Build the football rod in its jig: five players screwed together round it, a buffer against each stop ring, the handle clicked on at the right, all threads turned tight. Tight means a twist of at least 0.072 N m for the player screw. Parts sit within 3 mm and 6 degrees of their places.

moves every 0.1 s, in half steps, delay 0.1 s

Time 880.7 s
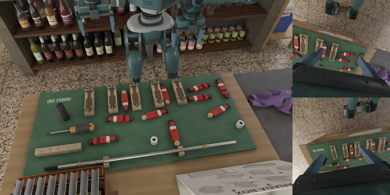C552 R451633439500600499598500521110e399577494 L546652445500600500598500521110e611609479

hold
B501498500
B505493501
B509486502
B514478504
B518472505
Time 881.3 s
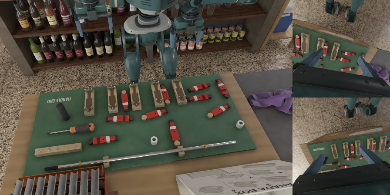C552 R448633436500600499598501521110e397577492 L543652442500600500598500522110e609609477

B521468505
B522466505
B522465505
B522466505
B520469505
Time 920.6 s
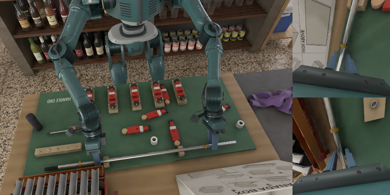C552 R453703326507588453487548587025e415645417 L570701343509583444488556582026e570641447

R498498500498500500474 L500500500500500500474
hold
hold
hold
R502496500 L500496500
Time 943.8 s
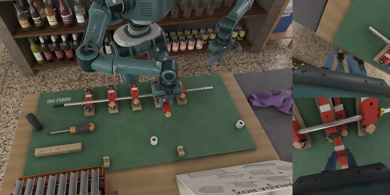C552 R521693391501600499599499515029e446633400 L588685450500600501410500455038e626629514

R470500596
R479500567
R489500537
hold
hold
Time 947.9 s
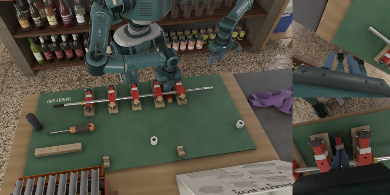C552 R527703417501600499598499520004e454640401 L588685450500600501410500455038e626629514

R504506503
R502490502506500501500
R501474504512500502500
R499464504518500503500
R497468506522500504535
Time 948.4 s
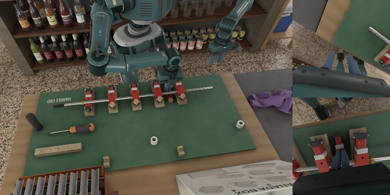C552 R528701418500600503598500520004e455639400 L588685450500600501410500455038e626629514

R497482504518500503500
hold
hold
hold
hold
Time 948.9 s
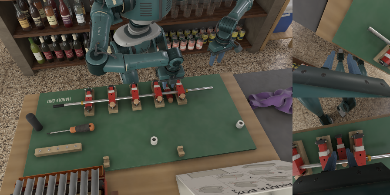C552 R527697419498599515598499520035e455638400 L588685450500600501410500455038e626629514

hold
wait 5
R500512500500502500500
R500526500
R498532502500502500500
R498532502
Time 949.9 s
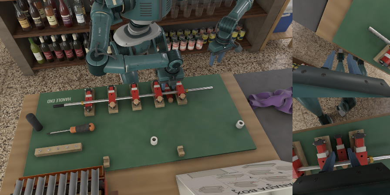C552 R527700419498599515598499519039e455639401 L588685450500600501410500455038e626629514

R500530500
R500526500500500500461
R500516500
hold
hold
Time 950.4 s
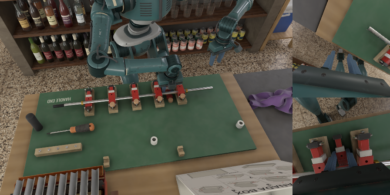C552 R527706419498599515598499519029e455643401 L588685450500600501410500455038e626629514

R500502502
R497500514
R495496528
R490496541
R489498547
R489498547
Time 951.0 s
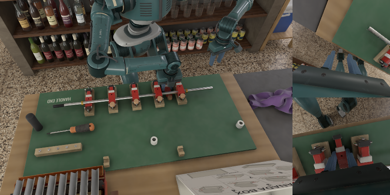C552 R526705424498599514598499519029e454643401 L588685450500600501410500455038e626629514

R492490541
R495466526
R497442507
R487430495
R468438488
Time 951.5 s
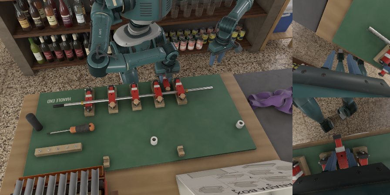C552 R524699432498599514598499519029e454641401 L588685450500600501410500455038e626629514

R433462479500502500500e429466499
R404486470e397474509
R387498462
R381500461500502502500
R379500461
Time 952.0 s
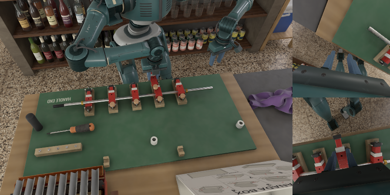C552 R506690426499599514598499518029e433634402 L588685450500600501410500455038e626630514

R379500461500502502500
R379498461
R381498461
R381500461
R383500460
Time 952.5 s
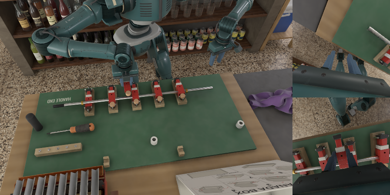C552 R474690416498599514599499516029e401628420 L588685450500600501410500455038e626630514

R381498459500502502500
R383500460
R389500463
R400502467500500500500
R427508476
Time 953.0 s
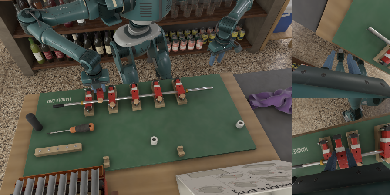C552 R443690406498599514599500515029e385621441 L588685450500600501410500455038e626630514

R456514484
R481512492
hold
hold
hold
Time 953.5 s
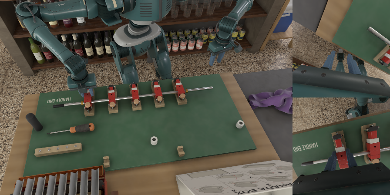C552 R432692403498599514599500515029e383618446 L588685450500600501410500455038e626630514

hold
R498510500
R496520501500502500500
R496524501
R498520500
R500514500
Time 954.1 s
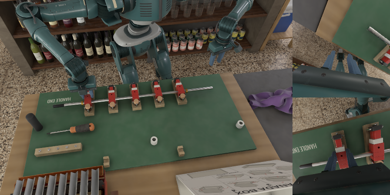C552 R432696403498599514599500514029e383618446 L588685450500600501410500455038e626630514

R500506500500498500510
R500500500500498500509
hold
hold
R500496500
R500480498500502500500e495508507
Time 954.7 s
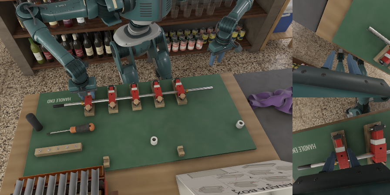C552 R431697403498599514599500515038e383619445 L588685450500600501410500455038e626630514

R501464494500510500500e496506509
R500468478500534502500
R498484457499562506479
R498498436499590508500
R498506424499606508500
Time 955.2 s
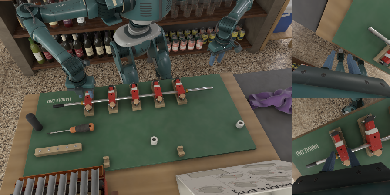C552 R431691398500599514600501492035e383620445 L588685450500600501410500455038e626630514

R496510422497614507500
R497510418497616507500
R495510420497616507500
R493510419499616508500
R491508421498616510500
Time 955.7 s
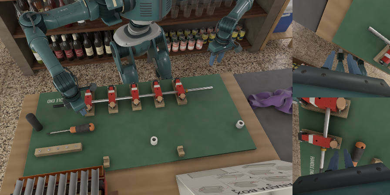C552 R430693378505599509546506411017e389623435 L588685450500600501410500455038e626630514

R491506419496616509500
R491506417496618509500
R491508417496616509500e540510453
R494508422496612509500
R496506424496606509500
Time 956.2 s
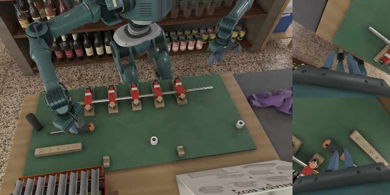C552 R428696357504600503446504416017e398627423 L588685450500600501410500455038e626629514

R495506440497586507500
R496504458497560506500
R498502479497530504500
R500500492
R500500498500502500500
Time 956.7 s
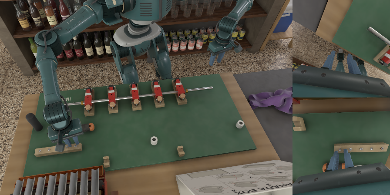C552 R427697343499600499405499467017e407629415 L588685450500600501410500455038e626629514

hold
hold
hold
R502508500500498500500
R504516501
R504522501500498498500
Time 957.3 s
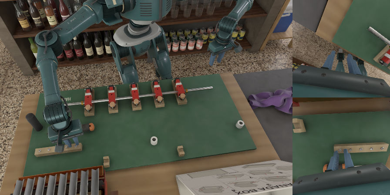C552 R427697343499600499405499468017e408629415 L588685450500600501410500455038e626629514

R504520501500498498500
R502512498500498500500
R502504498500498500483
hold
hold
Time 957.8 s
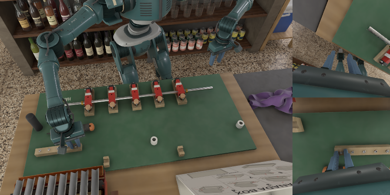C552 R428700343500600500406500466014e409631414 L588685450500600501410500455038e626629514

hold
R500500500
R500480500
R502456502
R509432506500492500500
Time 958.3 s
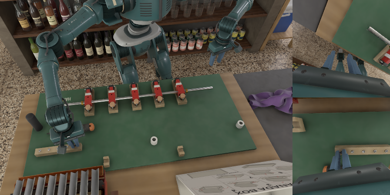C552 R428698343500600500406500466008e408630414 L588685450500600501410500455038e626629514

R522428514500476500500
R549450532500446500500
R575480553500416500500
R594496565500396500500
R601500570500388500500e498494500
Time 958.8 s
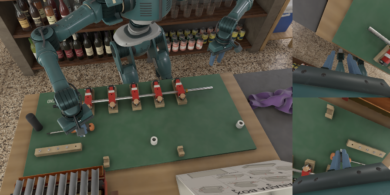C552 R440686351500600499430499428008e404627417 L588685450500600501410500455038e626629514

R605502571502384500500
R605502569502384500500
R605502569500384500500
R605500571500384500500
R605500571502384500500
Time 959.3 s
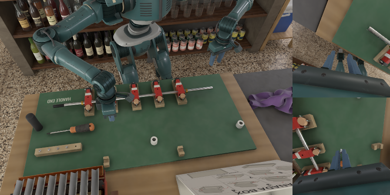C552 R467686369500600498527498404008e407627415 L588685450500600501410500455038e626629514

R603500568502386500500e551502467
R605500569500386498500e557500466
R605500569500384498500e566502466
R605500569500384500500e576508465
R607500569500384500500e584508467
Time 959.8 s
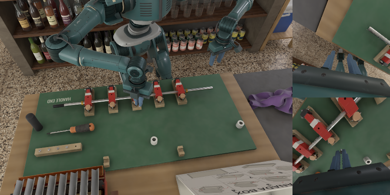C552 R495686387501600499597499475008e420628407 L588685450500600501410500455038e626629514

R607500571500384500500e591506470
R605500571500384500500e596504475
R603500570500386500500e605498481
R605502569500386500500e612498489
R601500568500388500500e606504498
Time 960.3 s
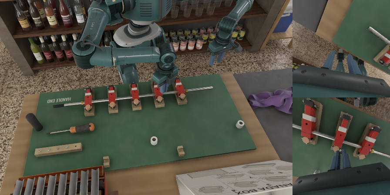C552 R520686403501600499577500564008e445629399 L588685450500600501410500455038e626630514

R594500565500396500500e603504505
R570506548500422498500e578504509
R545512529500450498500
R520508512500476498500
R505504505500492500500
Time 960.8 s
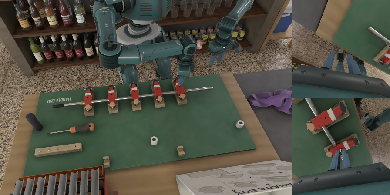C552 R542688417501600500507500600008e468630400 L588685450500600501410500455038e626629514

hold
hold
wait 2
R500508500
R500516500
R500522500
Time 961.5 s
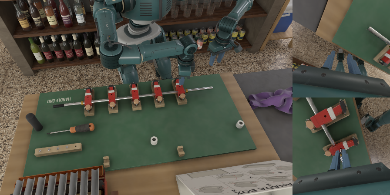C552 R542688418501600500505500600008e469630400 L588685450500600501410500455038e626629514

R500520498
R500520500
R500518500
R500512500
hold
